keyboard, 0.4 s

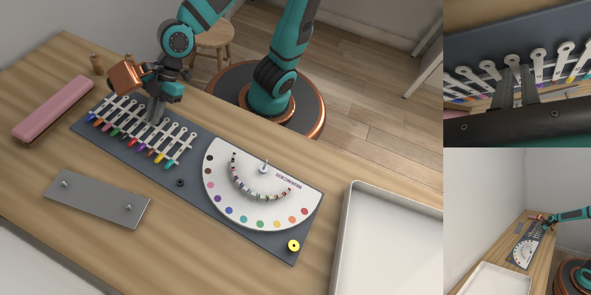R -147 626 496, -29 82 -49, 86 0 -52, 11. Camera 653, 6 84 54, 100 -7 0

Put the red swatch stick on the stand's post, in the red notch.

> d1 r22 x4
